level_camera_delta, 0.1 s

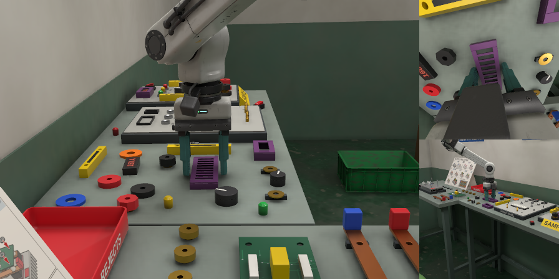R -16 292 764, 0 100 0, 100 -1 -2, 55. Base. Camera 310, -1 30 95, 100 3 0

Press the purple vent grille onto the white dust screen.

R500501500500500500460 B500500500
